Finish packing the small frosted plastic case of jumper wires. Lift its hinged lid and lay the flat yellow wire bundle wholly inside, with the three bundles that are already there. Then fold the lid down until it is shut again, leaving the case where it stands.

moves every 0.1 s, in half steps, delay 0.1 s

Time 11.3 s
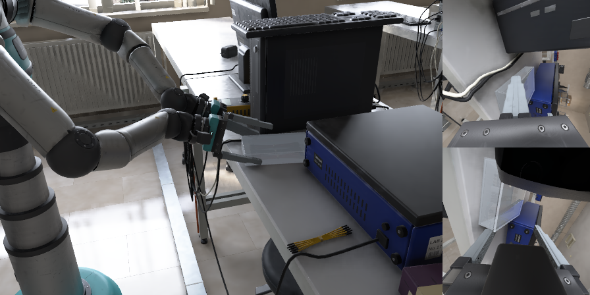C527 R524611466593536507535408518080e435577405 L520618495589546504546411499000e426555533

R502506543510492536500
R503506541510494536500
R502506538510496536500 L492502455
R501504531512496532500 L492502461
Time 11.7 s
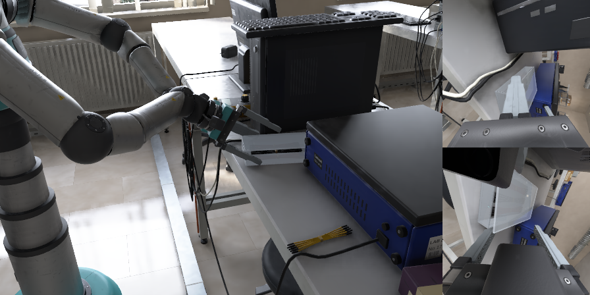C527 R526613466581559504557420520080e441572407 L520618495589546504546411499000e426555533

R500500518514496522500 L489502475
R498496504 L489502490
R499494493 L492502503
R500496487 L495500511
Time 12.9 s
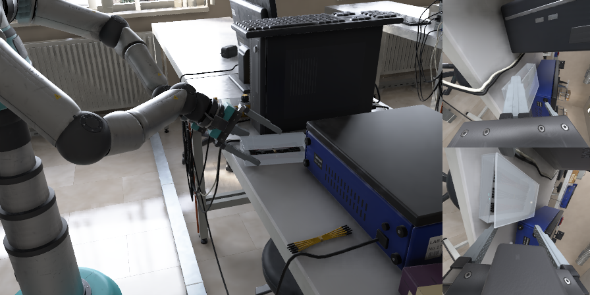C527 R523611464584553508551416519080e438573402 L511617496588547498547412499000e422554542

R479486501494498462500 L446498497
R479486501493498464500 L444494498500500500513
R480490504487496465500 L438474504498502504500e483478541
R481490507482496467500 L434450518498502510529
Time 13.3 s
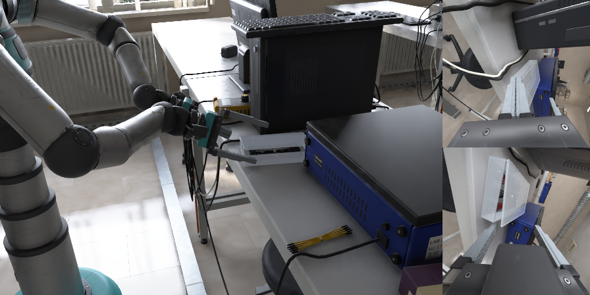C527 R519608465595530508527407526080e433577401 L498615496588548497548412499009e418553549

R484494510480496471500 L436434532498502514500
R486494511481496475500 L441426541497502516529
R490496511487496485500 L453424553496502518500
R497498512 L465426561495502520524
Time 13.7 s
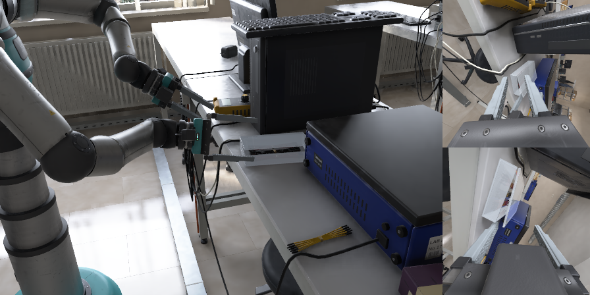C527 R516607467599514508510408538080e431580403 L486600504582557495557418501045e410540564

R499500511 L478430562495502520500
R501498507 L487440556496502518500e456424537
R501494503 L496464533497502512500
R499488502 L499488511
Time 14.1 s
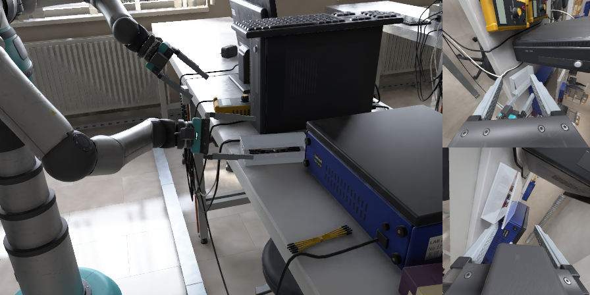C527 R516607468599514508509408538080e432580404 L482587515574566491567425502060e401525572

R499484502 L501500503
R500480504
R500476509
R501472512502500501495
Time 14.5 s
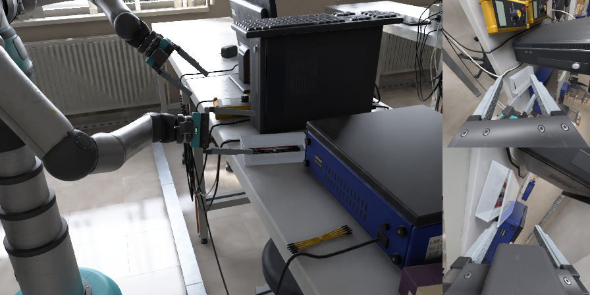C527 R516603469599514508510408539080e432579404 L482587515574567491567426502060e401525572

R501468516506492507500
R501466516512484512494
R501464522516478518500
R500464533517476521493e524464472
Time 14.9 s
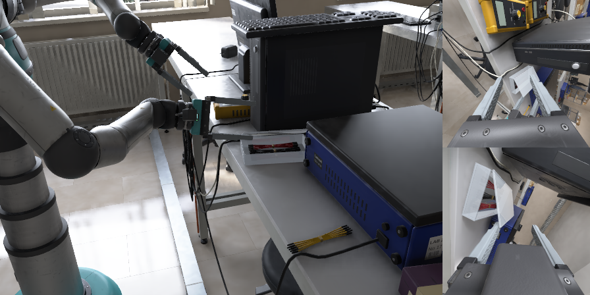C527 R516595473596521519514407533069e435576400 L482587515574566491567426502060e401525572

R500468542516474523500
R500472547515474525493
R501480551514474526500
R499488555512476526495
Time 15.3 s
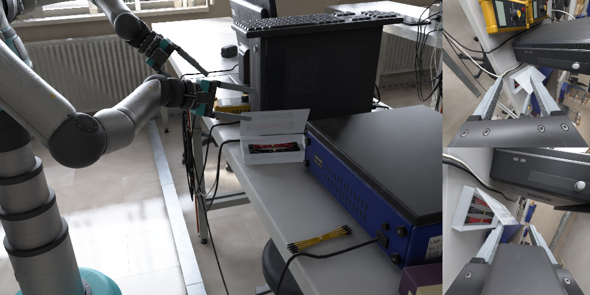C527 R516589483585534539526407526055e441568397 L482587515574566491567426502060e401525572

R495494548509480524500
R488496534506482520500
R471488504503490512500
R463480476502498505500
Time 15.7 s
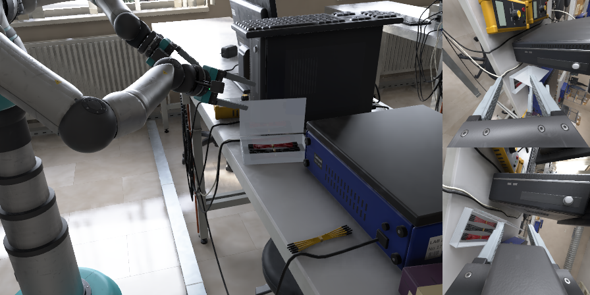C527 R513587490575543551536410525050e444563397 L482587515574567491567426502060e401525572

R478488463504504506500
R501502461507510508500
R512510464511514510500
R512510466511514510500
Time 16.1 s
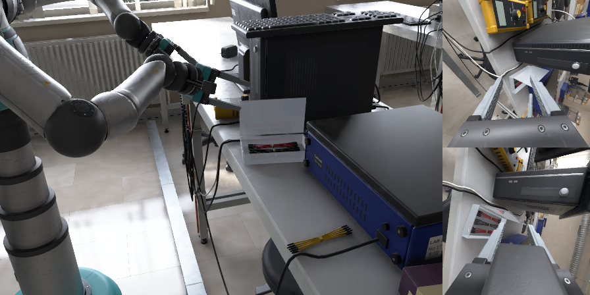C527 R511587482575545548542411518050e441562391 L482587515574567491567426502060e401525572

R514508465511512510500
R514510465509512509500
R512510464509514509500
R513510462511514510500
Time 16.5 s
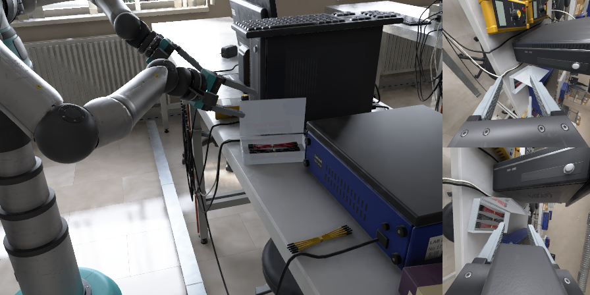C527 R514589474577547544549413507050e439562387 L482587515574566491567426502060e401525572

R515512454514518513500
R520514443517522517500
R521518435518524517500
R523520431518524517500
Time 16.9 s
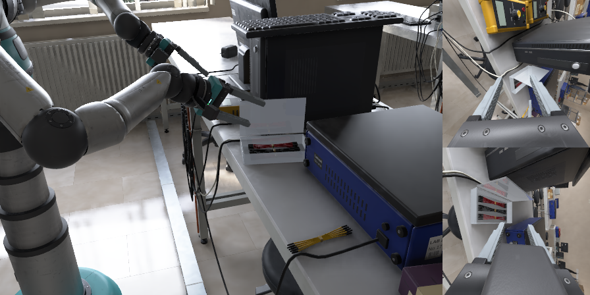C527 R518592463577550538558419489050e436562383 L482587515574566491567426502060e401525572

R524518430520526518500
R524518430519526520500e490484478
R523518431519526520500
R524518430520526518500
